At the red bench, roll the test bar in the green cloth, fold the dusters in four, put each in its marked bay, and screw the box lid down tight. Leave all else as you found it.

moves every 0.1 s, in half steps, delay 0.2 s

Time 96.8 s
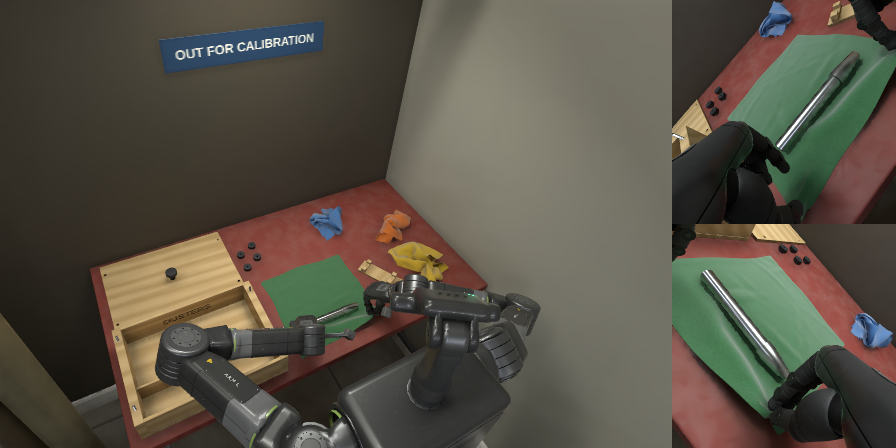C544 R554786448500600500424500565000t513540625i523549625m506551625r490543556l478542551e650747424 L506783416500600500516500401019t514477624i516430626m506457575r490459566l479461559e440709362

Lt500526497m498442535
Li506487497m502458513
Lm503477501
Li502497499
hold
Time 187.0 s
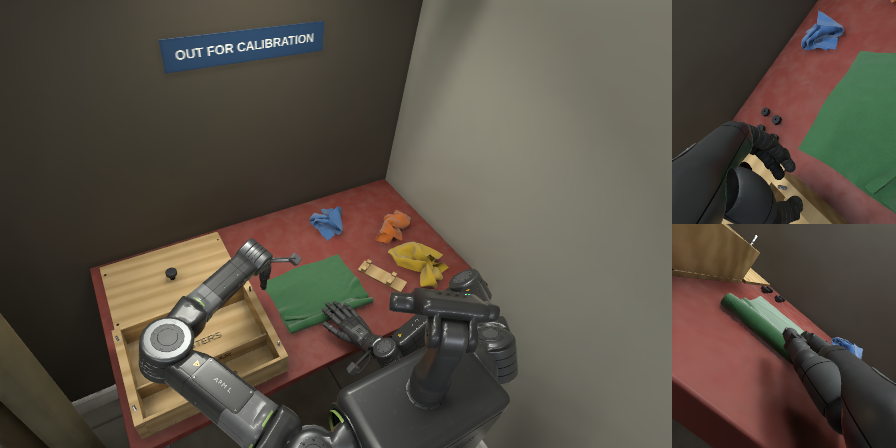C544 R530801433474591533445458572030t555603575i527644597m504653602r483644597l461623585e619744441 L470753446501600492508492401024t515473624i524433625m507433625r490460566l479461559e437693355

R502508499
R500508500
R502508499
R501508497
R501498497500500500500
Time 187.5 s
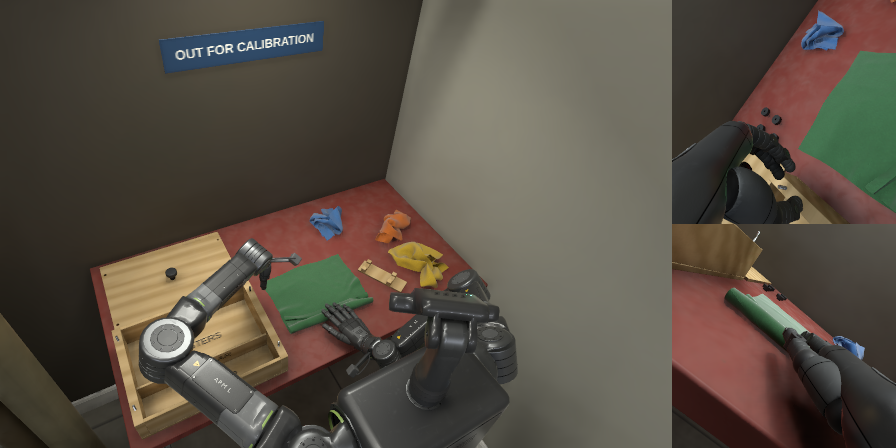C544 R530804433474591533445458572030t555603575i527644597m504653602r483644597l461624584e618745441 L470753446501600492508492401024t515473624i524433625m507433625r490460566l479461559e437693355

hold
R500496500
hold
hold
hold
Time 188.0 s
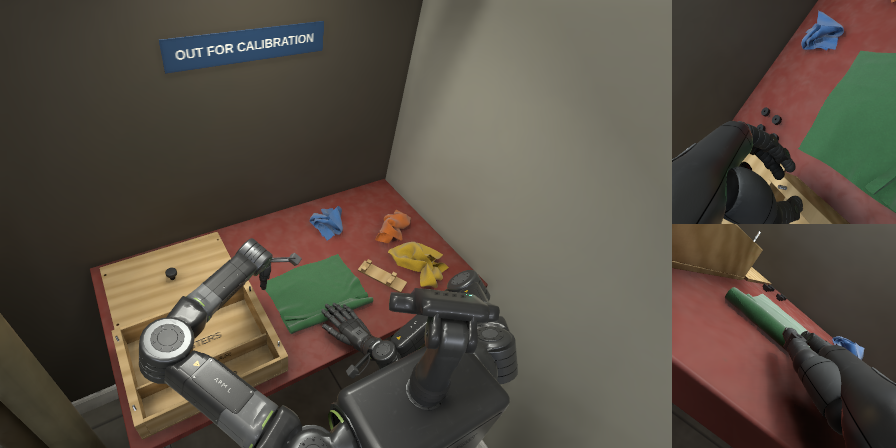C544 R530804433474590534445457572031t555603575i527644596m504653602r483644597l461624584e618745441 L470753446501600492508492401024t515473624i524433625m507433625r490460566l479461559e437693355

hold
R501500497
R502502499
hold
hold
R497502503
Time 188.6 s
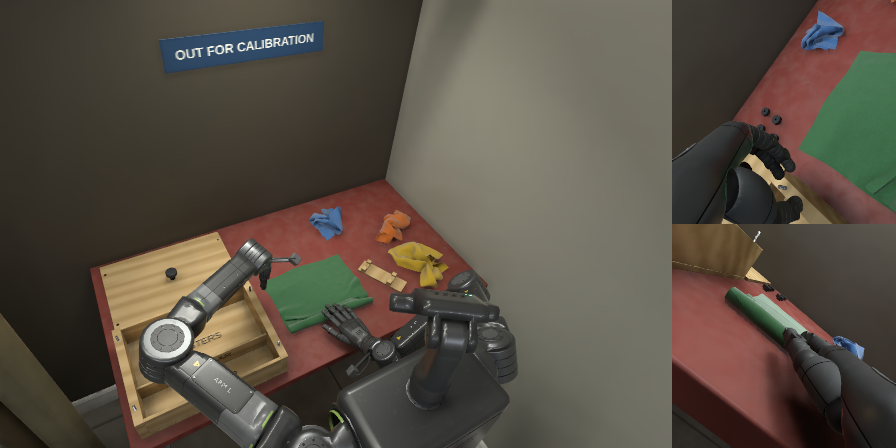C544 R530804433474590534445457572031t555603575i527644596m504653602r483644597l461624583e618745441 L470753446501600492508492401024t515473624i524433625m507433625r490460566l479461559e437693355

R493504509
R493502514
R493502514
R493502514l500498503
R492502512l500497504
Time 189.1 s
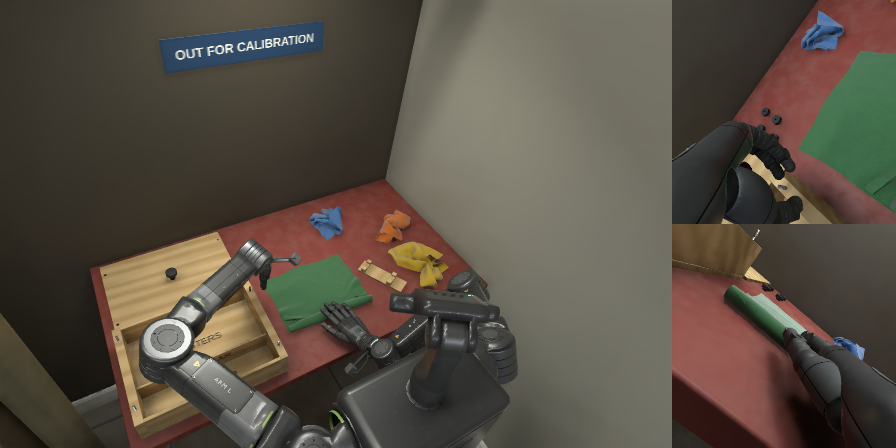C544 R529804435474590534445457572031t555603575i527644596m504653602r483644597l460625582e618745441 L470753446501600492508492401024t515473624i524433625m507433625r490460566l479461559e437693355

R493502514l500497504
R493504514l500497503
R493504514
R492502512
R492502512
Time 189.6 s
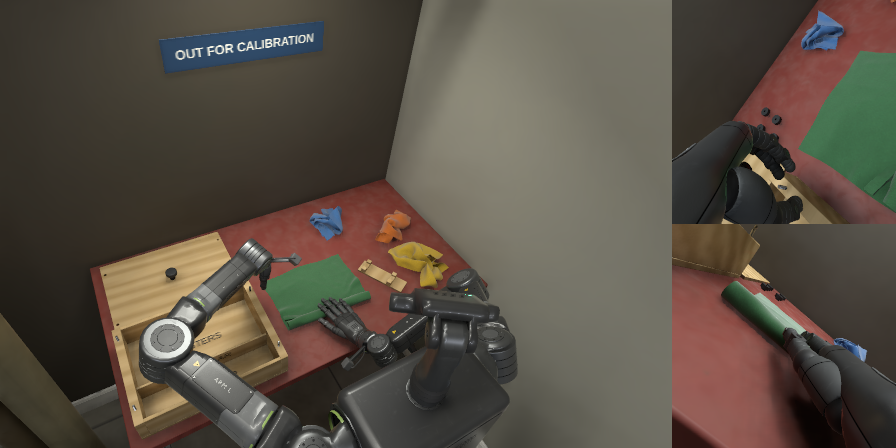C544 R526805439474590534445457572030t555603575i527644597m504653602r483644597l460625582e617744442 L470753446501600492508492401024t515473624i524433625m507433625r490460566l479461559e437693355

R492502512
R493502514
R493502514
hold
hold
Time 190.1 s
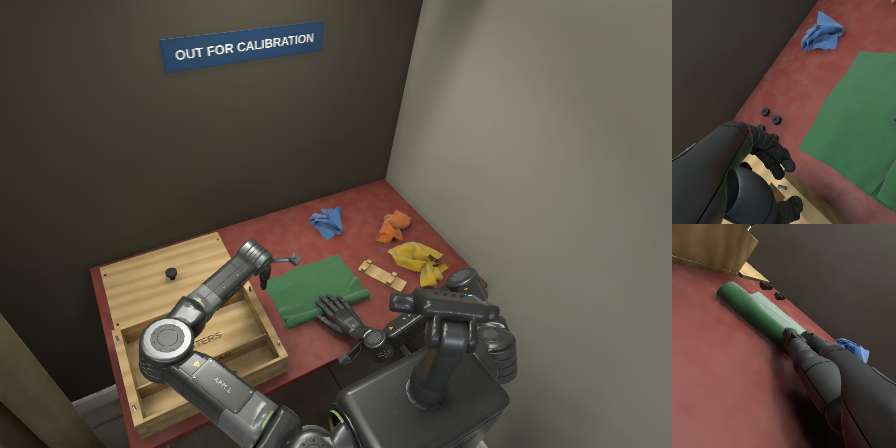C544 R524805443474590534445457572030t555603575i527644597m504653602r483644597l460624583e617744442 L470753446501600492508492401024t515473624i524433625m507433625r490460566l479461559e437693355

Rl500497504
Rl500497505
hold
Rl501495506
hold
Rl501497503
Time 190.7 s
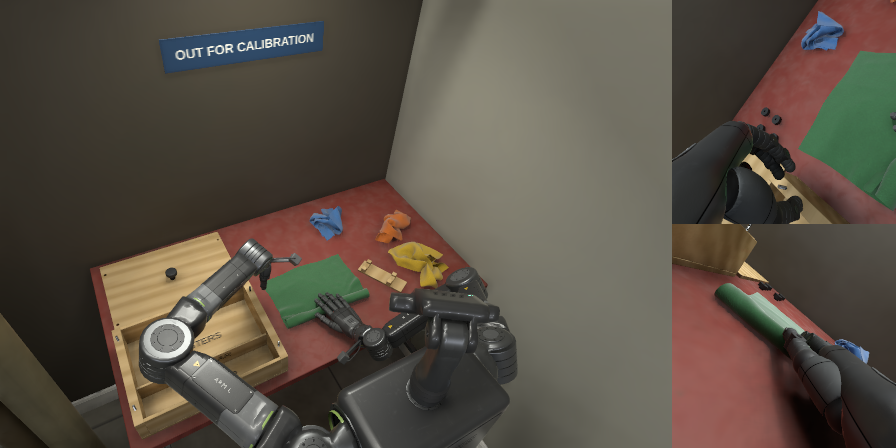C544 R524805443474590534445457572030t555603575i527644597m504653602r483644597l459625583e616743442 L470753446501600492508492401024t515473624i524433625m507433625r490460566l479461559e437693355

Rl501498502
Rl501499501
Rl501498502
Rl501497503
Rl501497504
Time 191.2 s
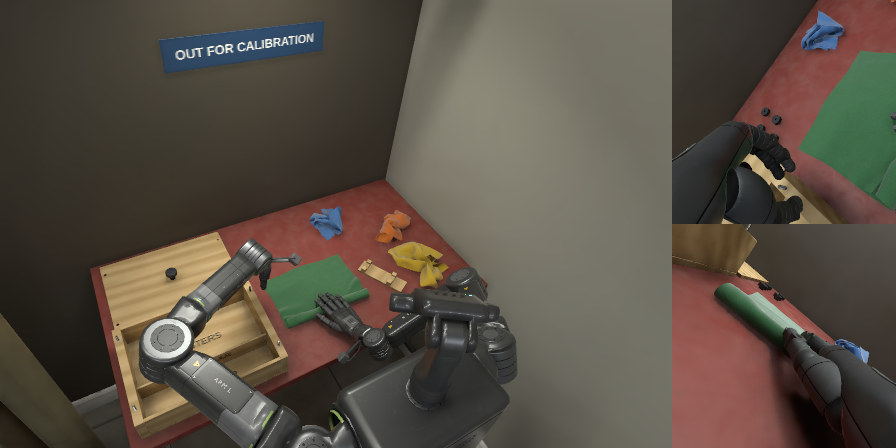C544 R524805443474590534445457572030t555603575i527644597m504653602r483644597l460623584e616743442 L470753446501600492508492401024t515473624i524433625m507433625r490460566l479461559e437693355

Rl500497504
hold
Rl500495505
Rl500495505
Rl500495505
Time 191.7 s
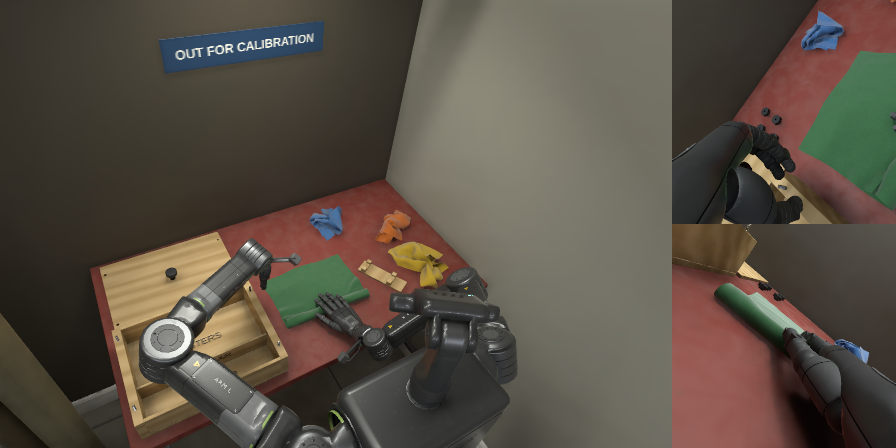C544 R524805443474590534445457572030t555603575i527644597m504653602r483644597l460623585e616743442 L470753446501600492508492401024t515473624i524433625m507433625r490460566l479461559e437693355

Rl500497504
R501504497l501498503
Rl501498503
Rl502498503
hold
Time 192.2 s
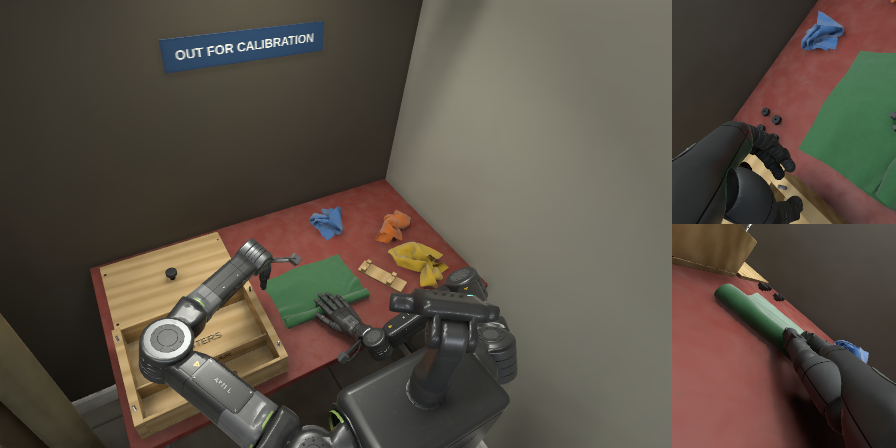C544 R524805444474590534445457572030t555603575i527644597m504653602r483644597l460623585e616743442 L470753446501600492508492401024t515473624i524433625m507433625r490460566l479461559e437693355

Rl501499502
Rl500502498
Rl499503495
hold
Rl498503495
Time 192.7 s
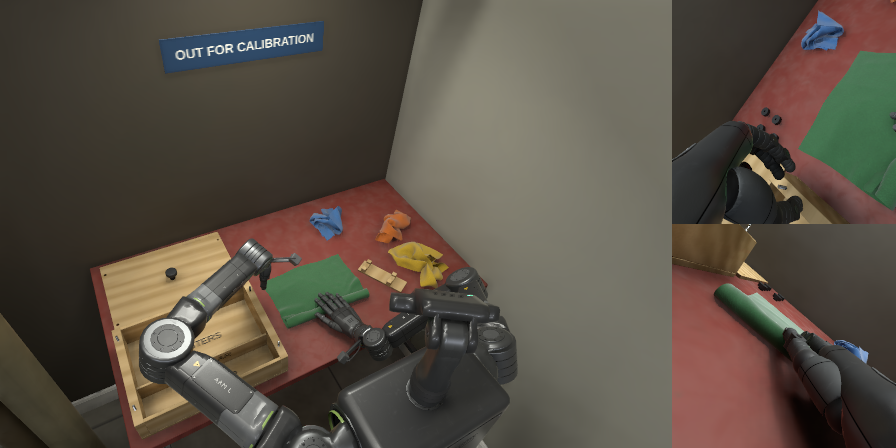C544 R524805444474590534445457572030t555603575i527644597m504653602r483644597l460625582e616743442 L470753446501600492508492401024t515473624i524433625m507433625r490460566l479461559e437693355

Rl498503495
hold
Rl500498504
Rl501496506
Rl502495507
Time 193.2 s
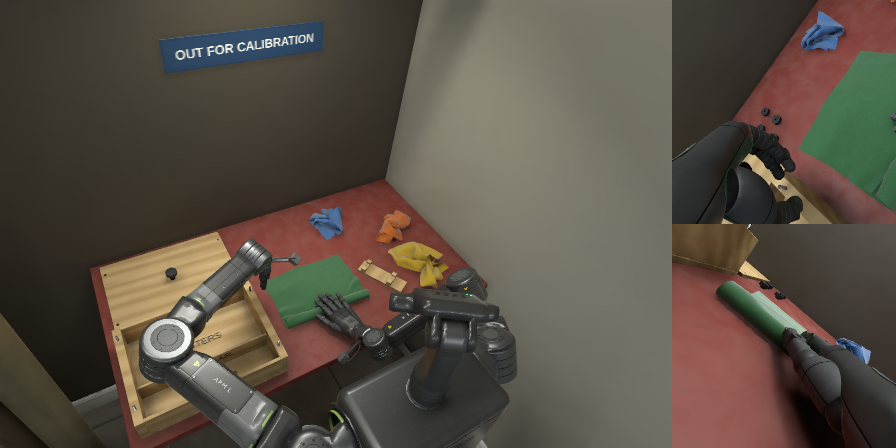C544 R524806443474591533445458572030t555603575i527644597m504653602r483644597l458629576e616744442 L470753446501600492508492401024t515473624i524433625m507433625r490460566l479461559e437693355

Rl502496505
R498500501l501497504
R494502507
R492502512
R492502516l501498503
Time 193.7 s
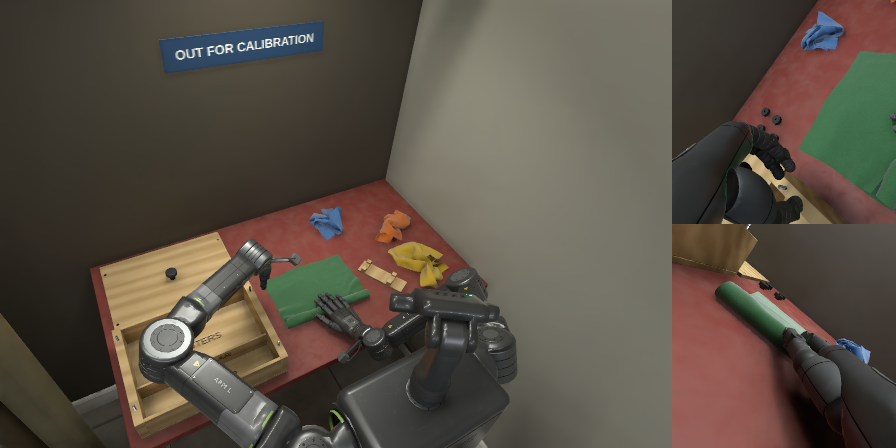C544 R524805444474590534445457572030t555603575i527644597m504653602r483644597l460624583e616743442 L470753446501600492508492401024t515473624i524433625m507433625r490460566l479461559e437693355

R492504516t500500501l501498503
R492504516
R489506515l500498502
R501498497500500500500l500499500
Rl500499500
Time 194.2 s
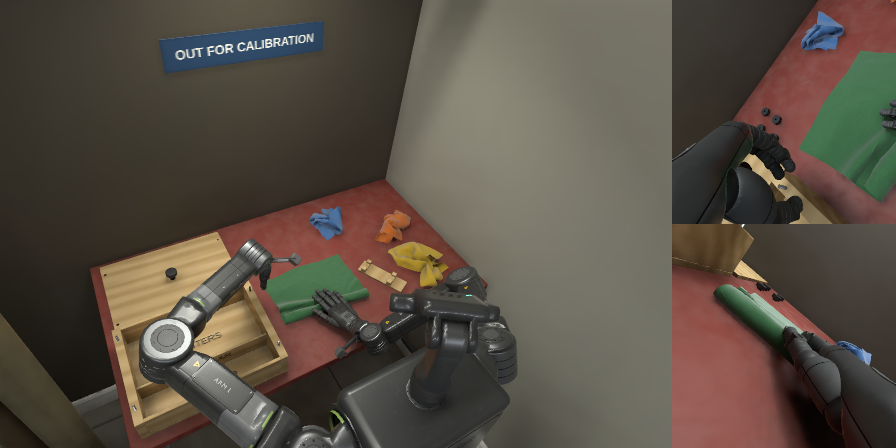C544 R521805448473590534445457572030t556604574i527644597m504653602r483644597l460623585e616743443 L470753446501600492508492401024t515473624i524433625m507433625r490460566l479461559e437693355

hold
Rl500501500
R501498497
hold
R501502497l500499501
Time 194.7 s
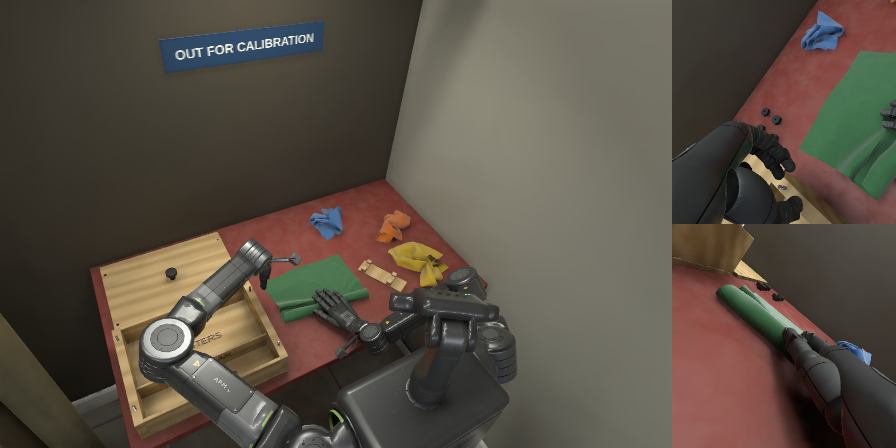C544 R522805447473590534445457572030t556603575i527644597m504653602r483644597l460624584e616743442 L470753446501600492508492401024t515473624i524433625m507433625r490460566l479461559e437693355

R501506497l500500499
Rl500499500
Rl500499501
R499502498
R500504500
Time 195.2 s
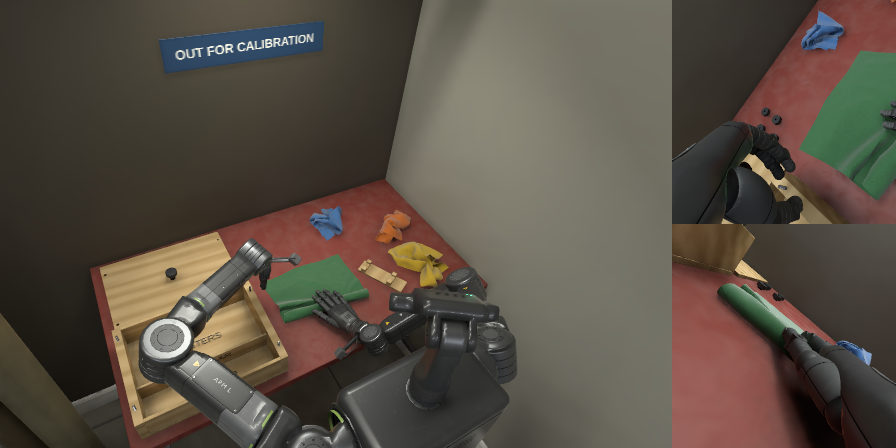C544 R522806447473590534445457571030t555603575i527644596m504653602r483644597l460624583e616743442 L470753446501600492508492401024t515473624i524433625m507433625r490460566l479461559e437693355

R497504503
R495504509
R493504514
R494504516
R493504514
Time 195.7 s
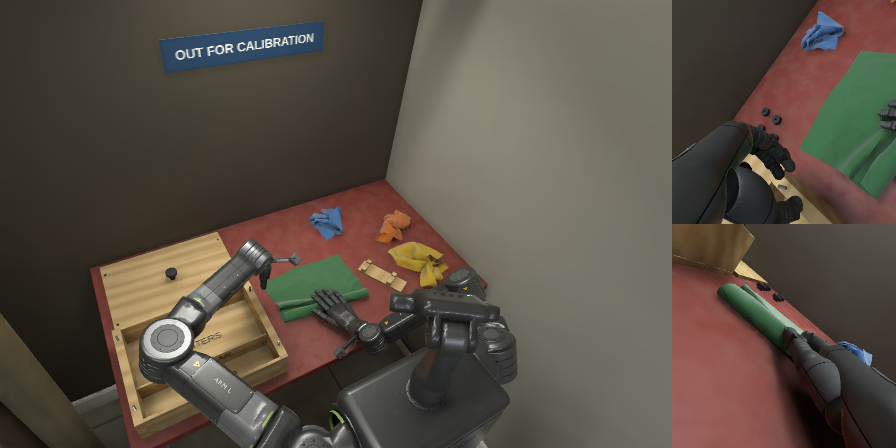C544 R521806449473590535445456571030t556603575i527644596m504653602r483644597l460624583e615744442 L470753446501600492508492401024t515473624i524433625m507433625r490460566l479461559e437693355

R493504514
R494504516
R494504516
R492504516
R492504516
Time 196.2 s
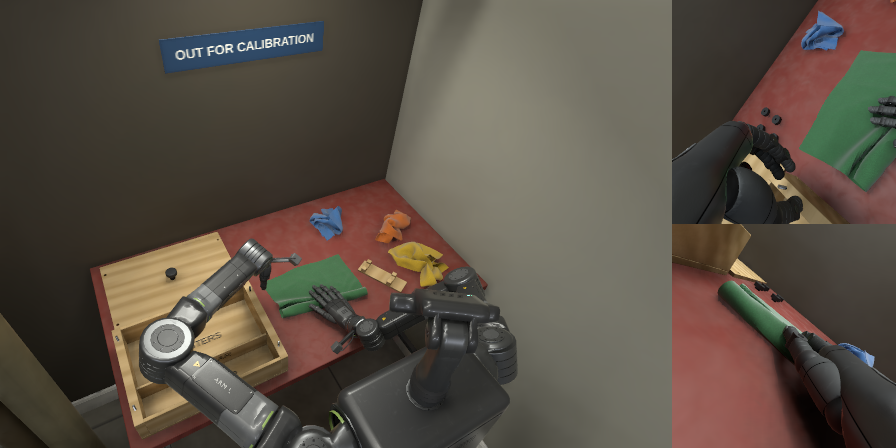C544 R519806452472590535445456571029t556604573i527644596m504653602r483644597l460624584e615743443 L470753446501600492508492401024t515473624i524433625m507433625r490460566l479461559e437693355

R494504516
R494504516
R494504516
R492504516
R492506516
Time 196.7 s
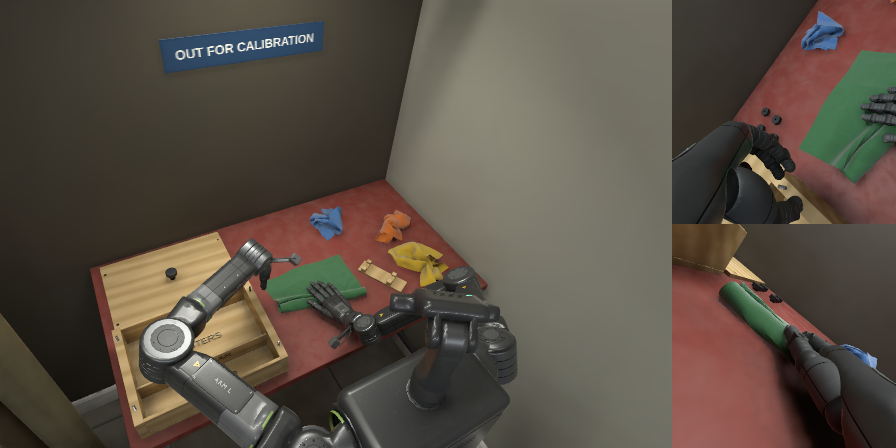C544 R516806456472590534446455571029t556605573i527644597m504653602r483644597l460623585e614743443 L471753446501600492508492401024t515473624i524433625m507433625r490460566l479461559e437693355

R494504516
R496504510
hold
hold
hold
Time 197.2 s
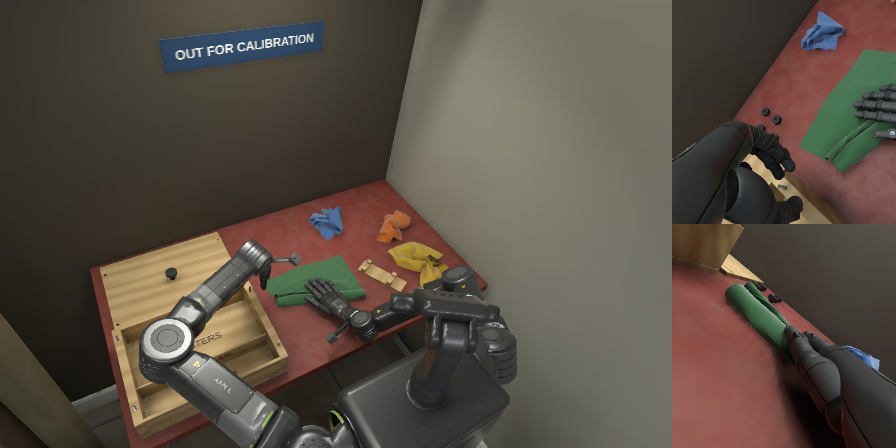C544 R515806459472590534446456571029t556605572i527644597m504653602r483644597l460623585e613743443 L470753446501600492508492401024t515473624i524433625m507433625r490460566l479461559e437693355

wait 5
R502482499
R504466498
R510460494498496496500
R523466484497492499500
R527476482497492499500
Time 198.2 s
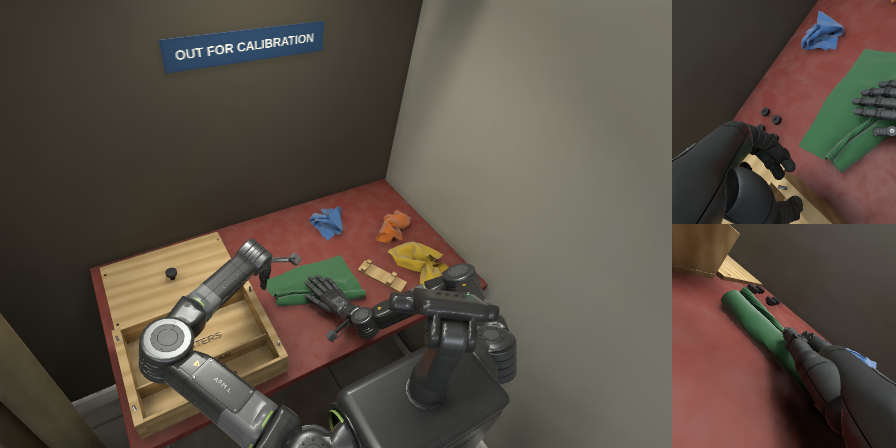C544 R515802459473590534445456571030t555604575i527644597m504653602r483644597l460623585e613741444 L470753446501600492508492401024t515473624i524433625m507433625r490460566l479461559e437693355

hold
hold
R499498498
hold
hold
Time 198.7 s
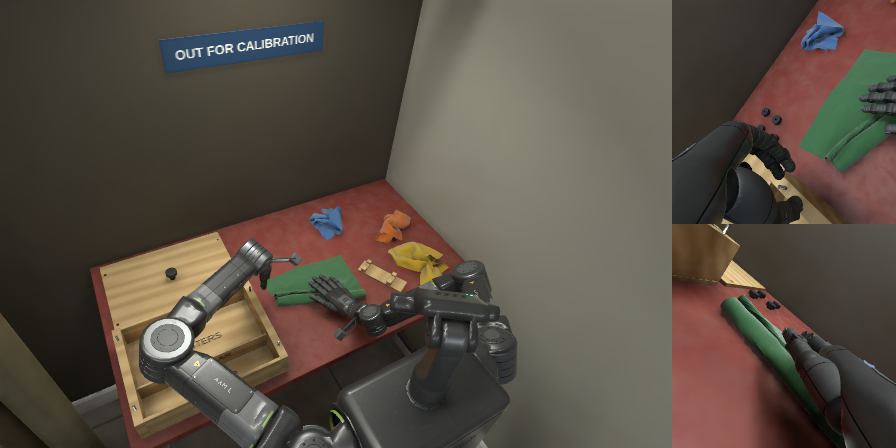C544 R519799457472591531442458570030t555603575i527644597m504653602r483644597l460623585e619738444 L470753446501600492508492401024t515473624i524433625m507433625r490460566l479461559e437693354

R512492488501496502500
R524486479499492503500
R533486475498488501500
R537486474497486499500
R538488471497486499500
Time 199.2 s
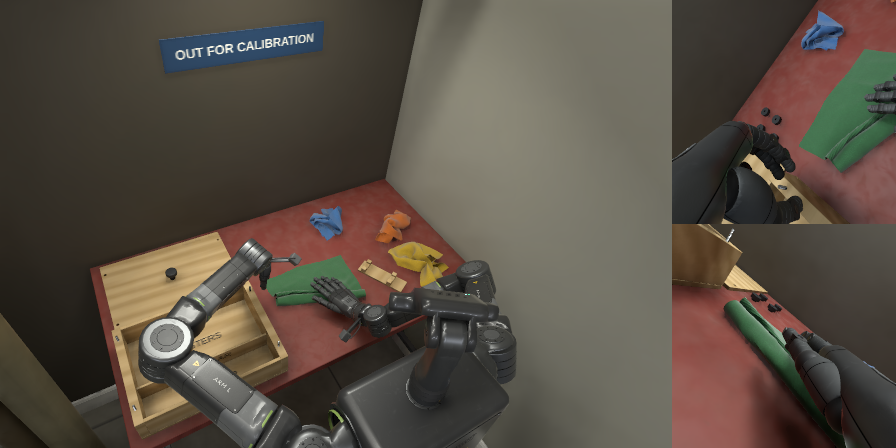C544 R522797454470591530440458568030t555603575i527644597m504653602r483644597l460623585e622737444 L470753446501600492508492401024t515473624i524433625m507433625r490460566l479461559e437693355

R538488471497486499500e543478493
R538488471497488499500
R537486474497488499500
R538488471495486498500
R534488473496488500500
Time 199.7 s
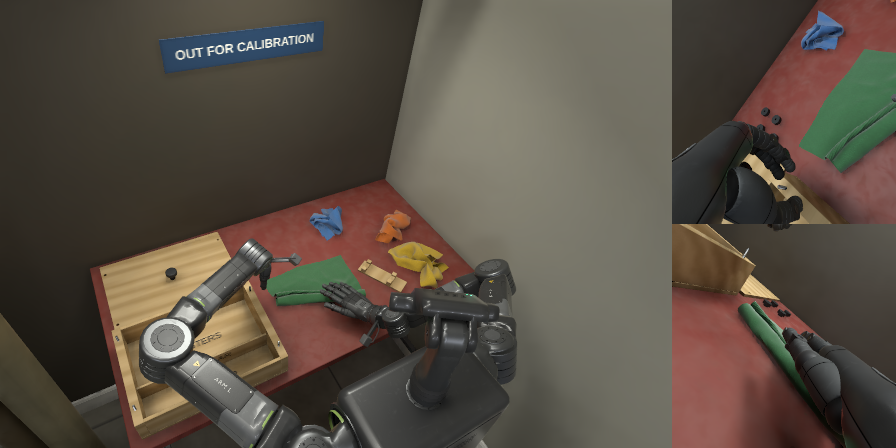C544 R531794447468591524432460561030t555603575i527644597m504653602r483644597l460623585e634732442 L470753446501600492508492401024t515473624i524433625m507433625r490460566l479461559e437693355

R523492482497492499500
hold
hold
hold
hold
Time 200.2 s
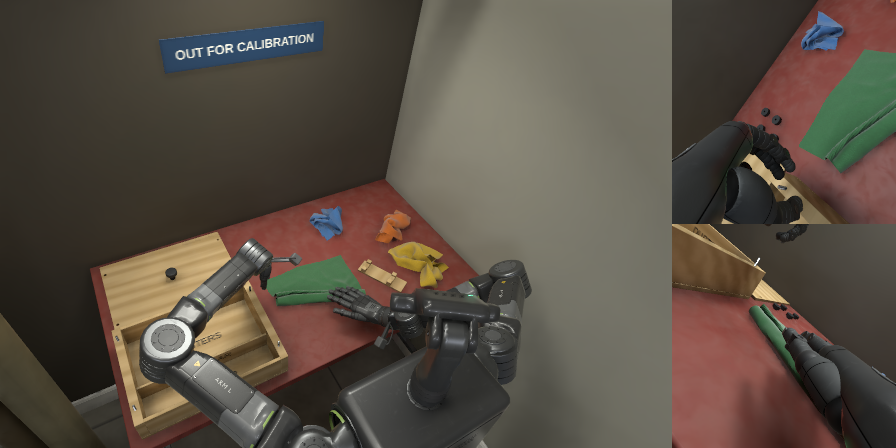C544 R537792442467592520427462556030t555603575i527644597m504653602r483644597l460623585e642729439 L471753446501600492508492401024t515473624i524433625m507433625r490460566l479461559e437693355

L520512507503498501500
L540526518504496500500
L551534522504494500500
L549532523504494500500
L549532523504496500500
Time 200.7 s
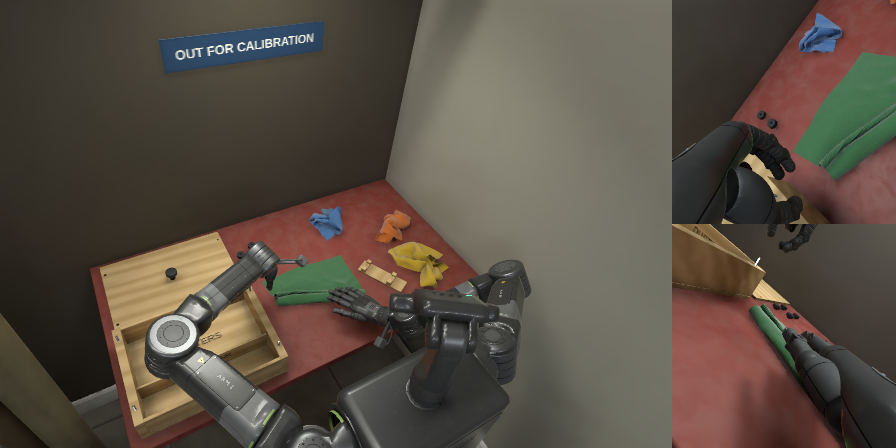C544 R537792442467592520427462556030t555603575i527644597m504653602r483644597l460623585e642729439 L476756448501600493510493401024t515473624i524433625m507433625r490460566l479461559e439694358

L548532521504496500500e530510541
L548532521505494502500
L548532521505494502500
L546536522504494500500
L543538519504494500500
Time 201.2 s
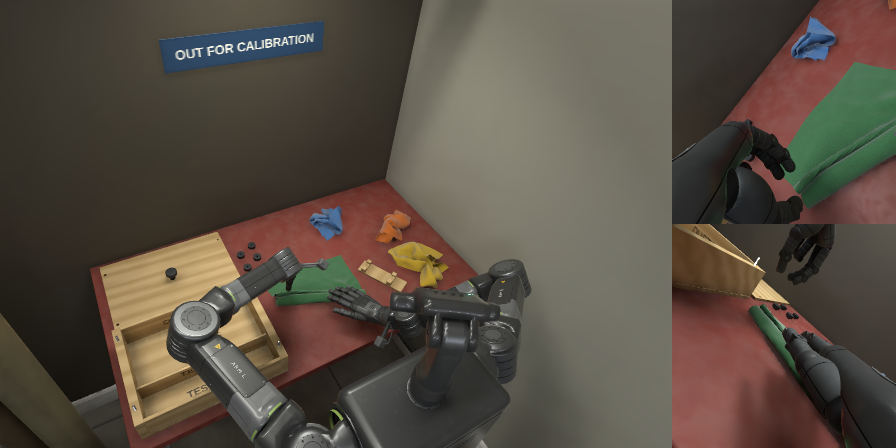C544 R537792443467592520427462556030t555603575i527644597m504653602r483644597l460623585e642728439 L488765455500600497515497401024t515473624i524433625m507433625r490460566l479461559e446698368

L532546515504496500500
L521554509
L510560502e515532515
L504556498
L501536497
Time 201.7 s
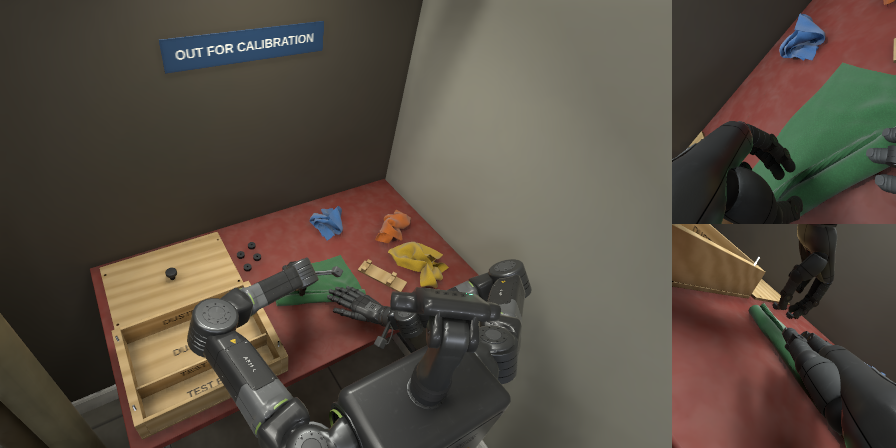C544 R537792443467592520427462556030t555603575i527644597m504653602r483644597l460623585e642728439 L497778460500600499518499402024t515473624i524433625m507433625r490460566l479461559e453706376

hold
hold
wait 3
L497498497
hold
hold
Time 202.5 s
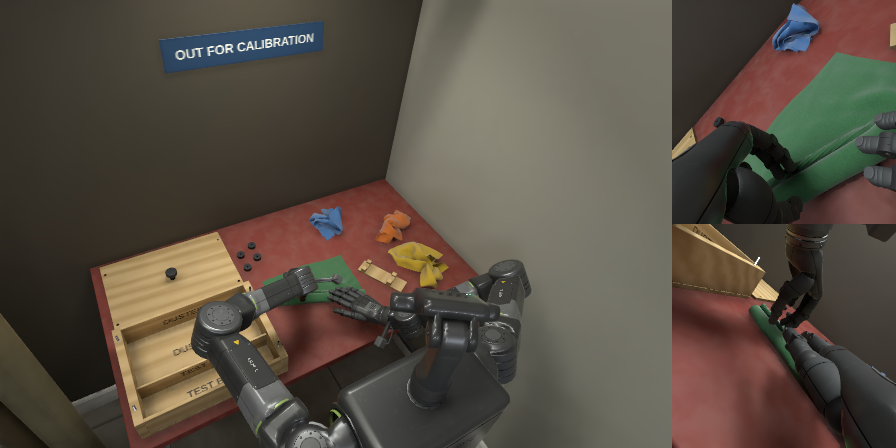C544 R537792443467592520427462556030t555603575i527644597m504653602r483644597l460623585e642729439 L497784460500600500518500402024t515473624i524433625m507433625r490460566l479461559e454710377

L499496498
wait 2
L499500498
L499504498
L500506496
L500508496
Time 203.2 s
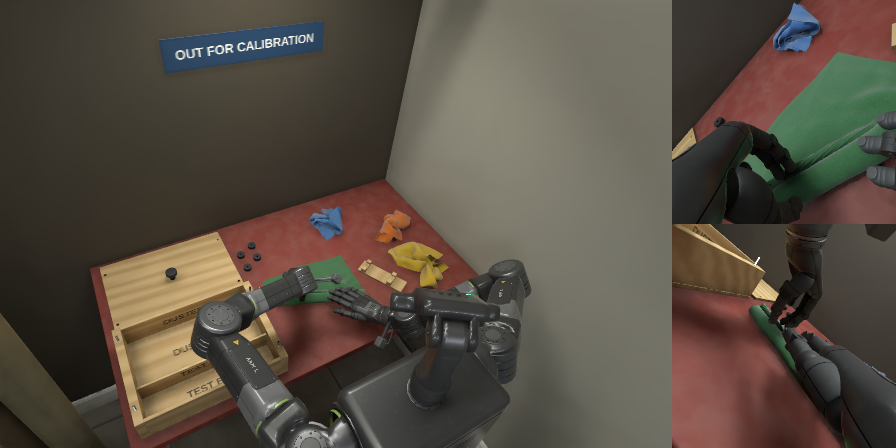C544 R537792442467592520427462556030t555603575i527644597m504653602r483644597l460623585e642729439 L497784460500600500518500402024t515473624i524433625m507433625r490460566l479461559e454710377

L498508496
L499506498
L499506498
L499506498
L499508498
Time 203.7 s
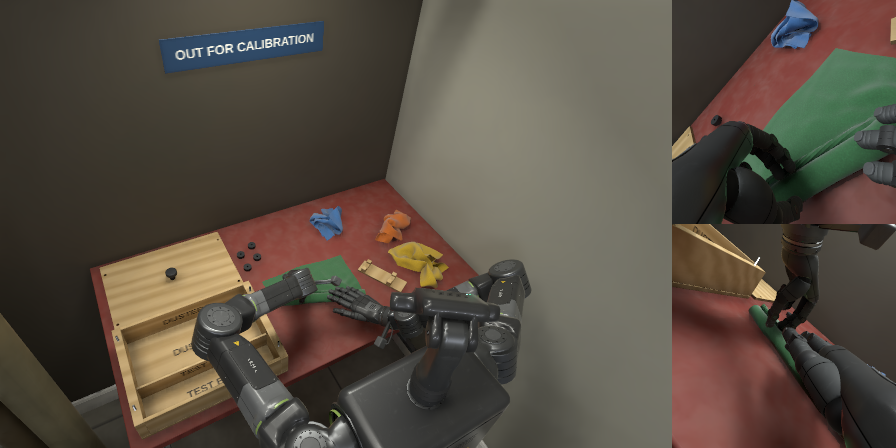C544 R537792442467592520427462556030t555603575i527644597m504653602r483644597l460623585e642729439 L497787460500600500518500402024t515473624i524433625m507433625r490460566l479461559e454711377

L499508498
L498508496
L498506496
L500508496
L501508497
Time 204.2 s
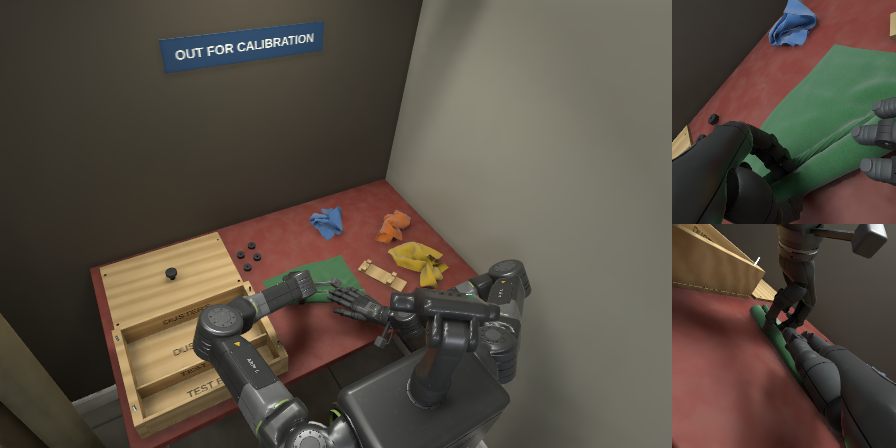C544 R537792443467592520427462556030t555603575i527644597m504653602r483644597l460623585e642729439 L497789460500600500518500402024t515473624i524433625m507433625r490460566l479461559e455713377

L501506497
L499502498m499501501
Lt500499500
Lt501495499i500502500m500502500r500500499l500500499
Lt501490498i499504499m500504498r500500497l500500497
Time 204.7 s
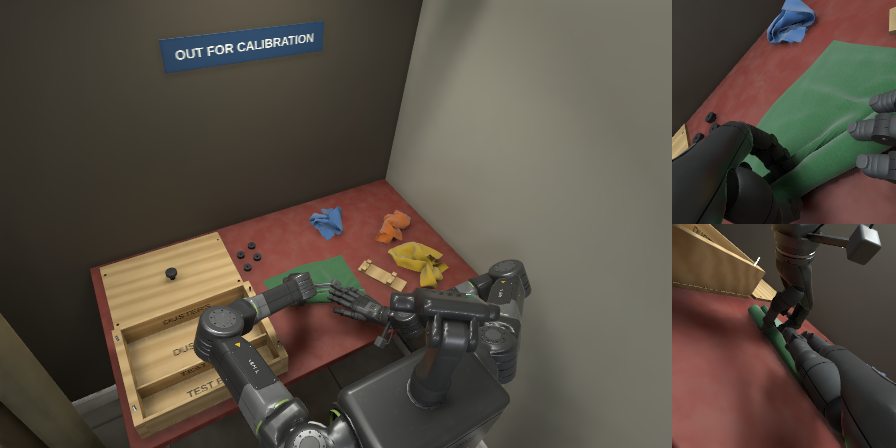C544 R537792442467592520427462556030t555603575i527644597m504653602r483644597l460623585e642729439 L497791460500600500518500402024t515473624i524433625m506434625r490460566l479461559e455714377

Lt501492498
Lt500496499i500502500m500502499r500500497l501500497
Lt500501500i500499500m501500500r500500497l500499498
Lr500499499l500499500
Lr500499501
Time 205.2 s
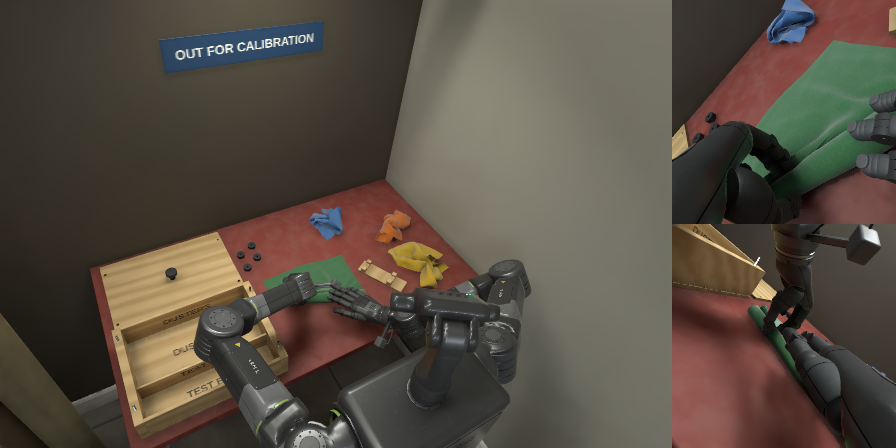C544 R537792442467592520427462556030t555603575i527644597m504653602r483644597l460623585e642729439 L497791460500600500518500402021t515471624i524434625m506434625r490460563l479461556e455714377

Lt500497500i500501500m499501500l500500502
Lt500495499i500502500m499502499l500500501
Li500503500r500500498l500500499
Lt500497500i500502500
Lt500501500i500499500m500500501
Li500499500r500500501l501500501
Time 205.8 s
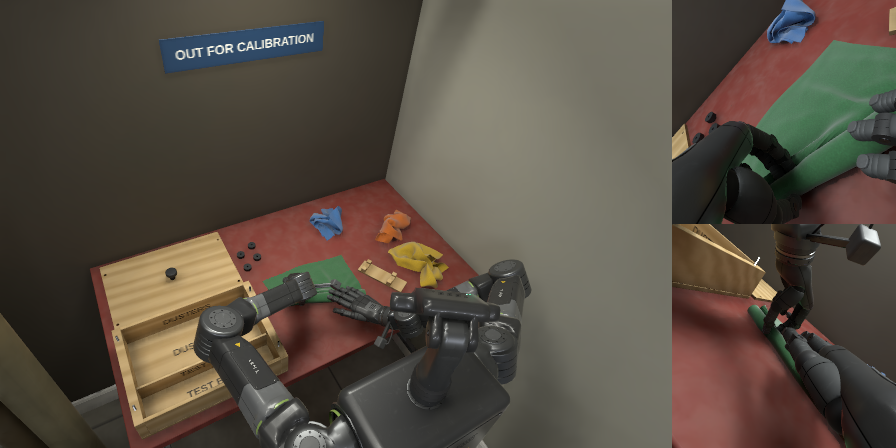C544 R537792442467592520427462556030t555603575i527644597m504653602r483644597l460623585e642729439 L497791460500600500518500402021t515471624i524434625m506434625r490459562l478460556e455714377

Li500501500m500501500r500500502l501501502
Lt500499500i500501500r500500503
Ll500500502
hold
Ll500500501
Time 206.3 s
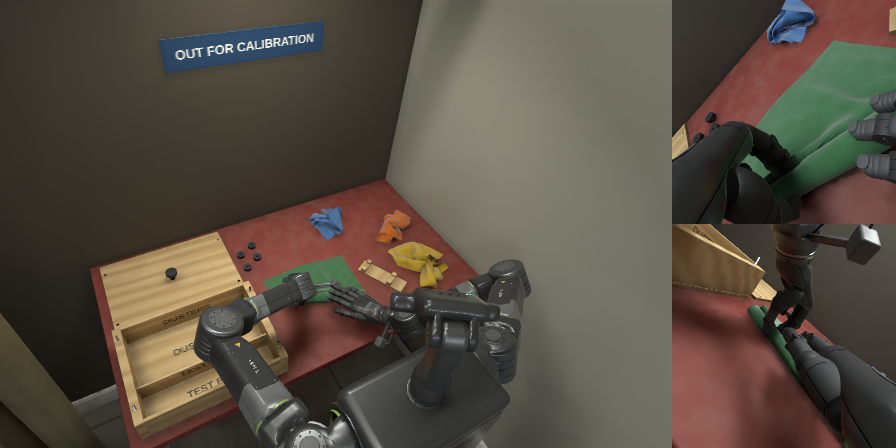C544 R537792443467592520427462556030t555603575i527644597m504653602r483644597l460623585e642729439 L497791460500600500518500402023t515472624i524434625m506434625r490459564l479461557e455714377

hold
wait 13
L501498491500496500500
L503498486502492499500
L504498483502490499500
L504498483500490500500
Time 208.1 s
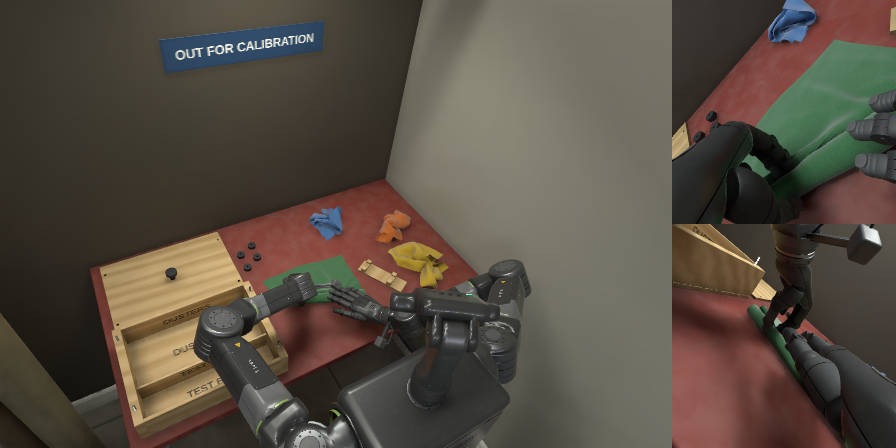C544 R537792443467592520427462556030t555603575i527644597m504653602r483644597l460623585e642729439 L497791459500600500520500402022t515472624i524434625m506434625r490459564l479461559e455714377

L504498483500490500500
L504498483500490500500
L504498483500490500500
L504498483500490500500
L504498483500490500500e504494505
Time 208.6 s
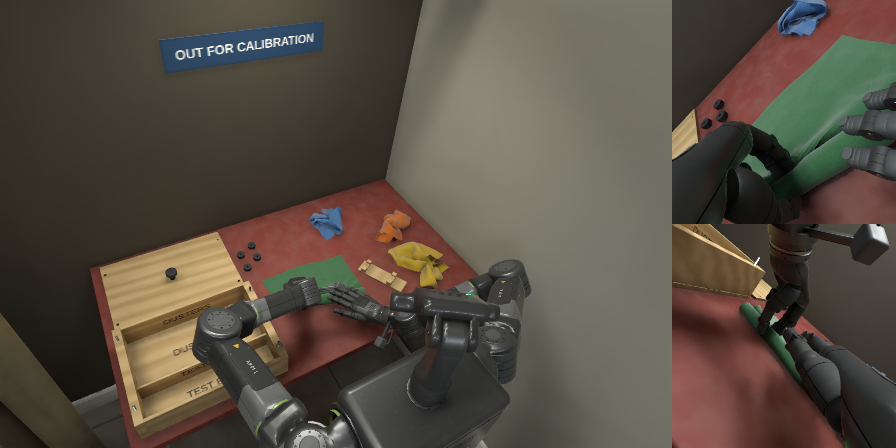C544 R537792442467592520427462556030t555603575i527644597m504653602r483644597l460623585e642729439 L498791455500600500529500404022t515472624i524434625m506434625r490459564l479461559e454715376

L504498483500490500500
L506498482500492500500
L504498483500492500500
L502498488500494500500
hold
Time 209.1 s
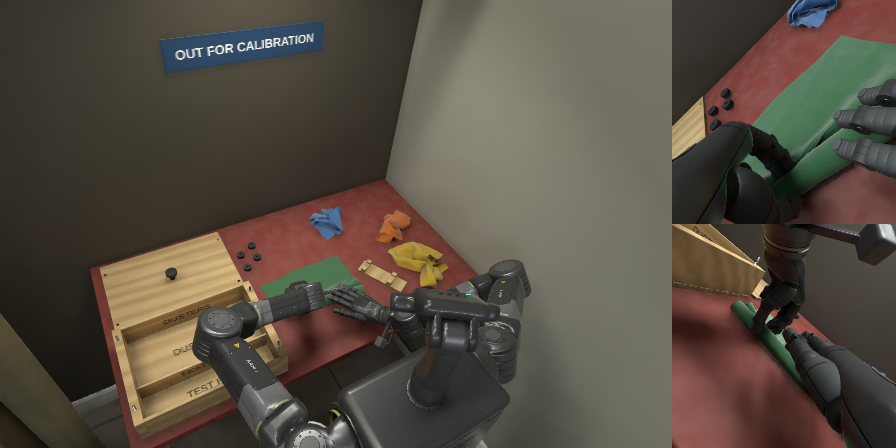C544 R537792442467592520427462556030t555603575i527644597m504653602r483644597l460623585e642729439 L500791452500600501536501407023t515472624i524434625m506434625r490459564l479461559e454714377

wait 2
Lt501500500m500499500r500501501
Lt500503500i500498500m500497500
Lt500506500i500495500m500495500l500500501
Lt500506500i500495500m500494500r500500501
Lm500496500
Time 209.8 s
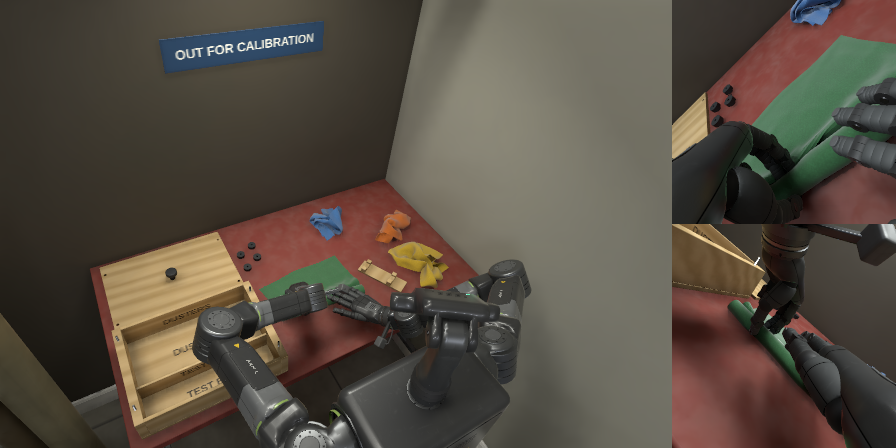C544 R537792443467592520427462556030t555603575i527644597m504653602r483644597l460623585e642729439 L500791451500600501538500408024t515472624i524433625m506433625r490460565l479461559e454715377

Lt500502500
hold
hold
hold
hold
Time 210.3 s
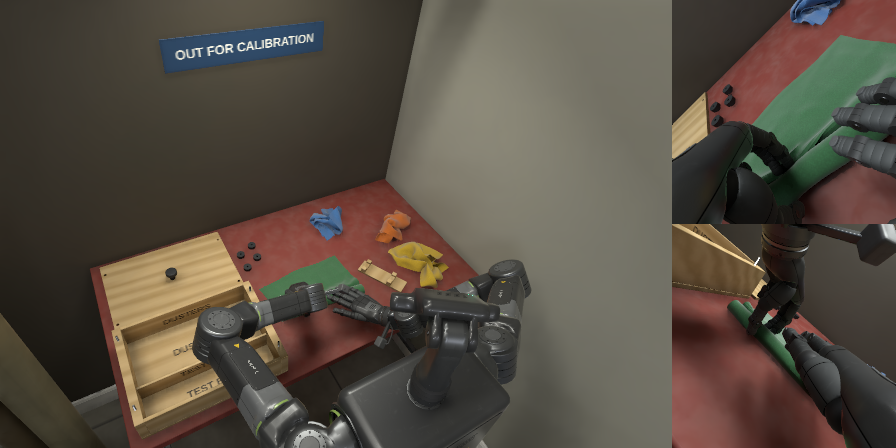C544 R537792442467592520427462556030t555603575i527644597m504653602r483644597l460623585e642729439 L500791451500600500538500408035t515478624i524428625m506428625r490460566l479461560e454715377

hold
hold
L499474498
L500450500
L498442510500502500500
L496452521500506500500
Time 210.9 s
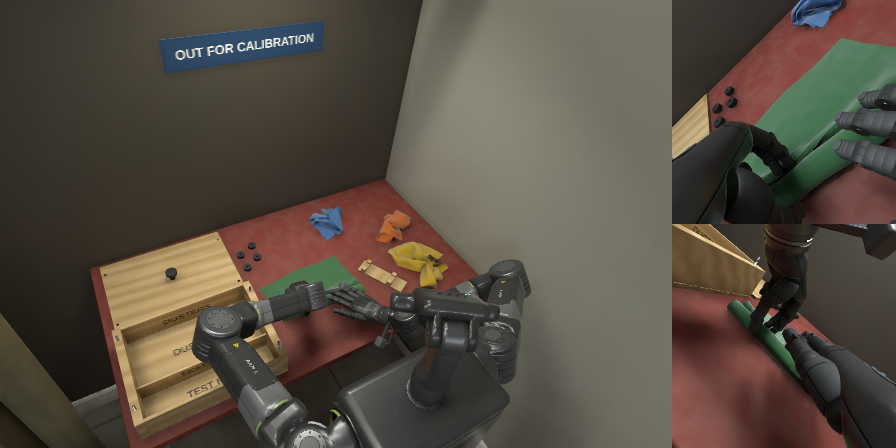C544 R537793443467592520427462556030t555603575i527644597m504653602r483644597l460623585e642729439 L500788451500600501538501408035t515478624i524428625m506428625r490460566l479461560e454714376

L492472538500512500500
L490488550500514500500e517494515
L488496555500514500500e523496519
L488498555500516500500
L488500555500516500500
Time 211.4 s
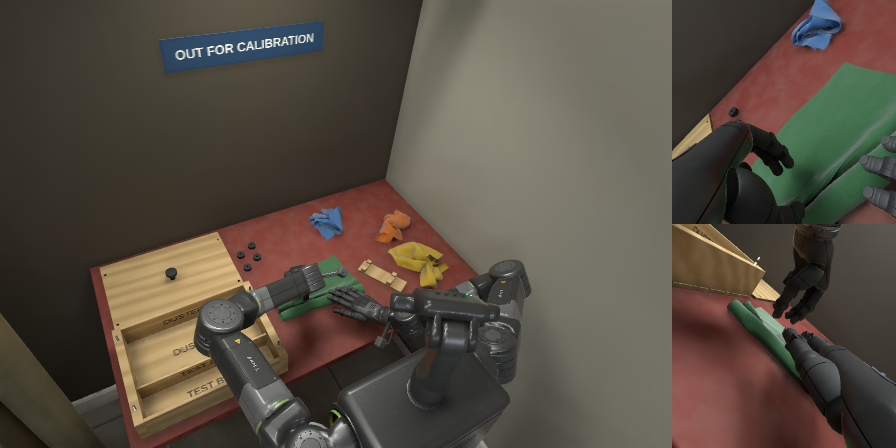C544 R537793443467592520427462556030t555603575i527644597m504653602r483644597l460623585e642729439 L498780460500600500531500405035t515478624i524428625m506428625r490460566l479461560e455709378

L489504552502516499500
L489514546503512501500
L491532536501510502500
L495546519
L498550505502502499500
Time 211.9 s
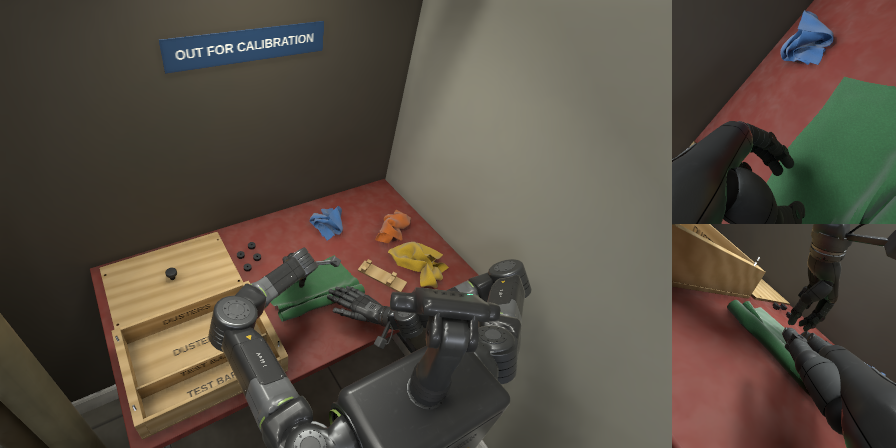C544 R537792442467592520427462556030t555603575i527644597m504653602r483644597l460623585e642729439 L495782474500600500518500402035t515478624i524428625m506428625r490460566l479461560e462712382

L499532498
hold
hold
hold
L498500496
L498504496
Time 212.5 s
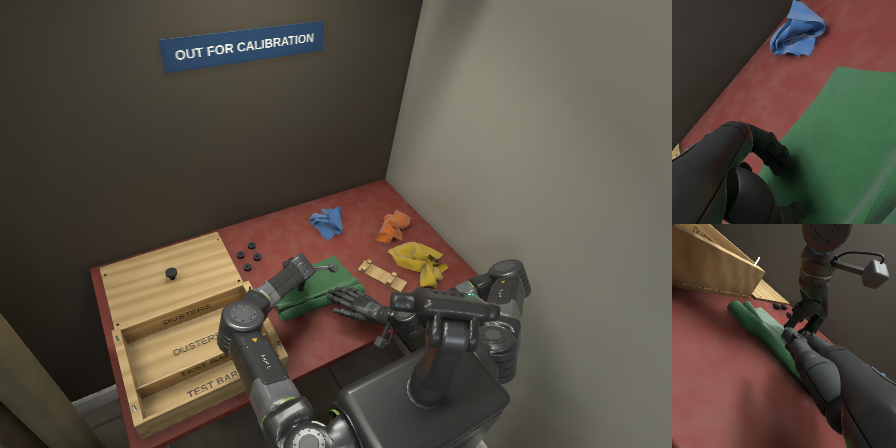C544 R537792442467592520427462556030t555603575i527644597m504653602r483644597l460623585e642729439 L495791476500600500516500401035t515478624i524428625m506428625r490460566l479461560e465718384

L498506496
L499506498
L499504498
hold
L498502501i500499500
